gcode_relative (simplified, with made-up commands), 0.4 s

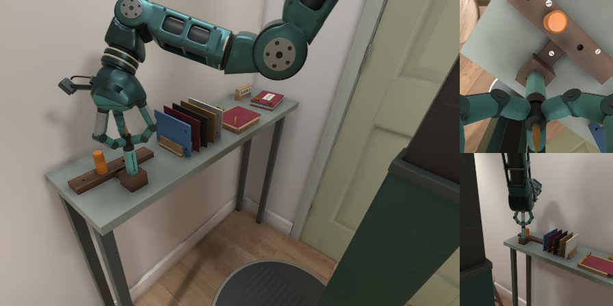R 365 287 114, 0 -1 -100, 31 -95 1, 13, tips 0 -15 135, 13 7 136, -13 7 136. Base. Camera -99 470 412, 56 -61 -55, -70 -71 8

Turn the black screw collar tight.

G91 G1 X0.1 Y-0.4 Z0.6 A0.2 B-0.2 C-22.8 S0.0
M100 (thumb) 0.0 2.6 -0.8
M100 (index) -1.8 -0.5 -0.8
M100 (middle) 2.1 -1.1 -1.8
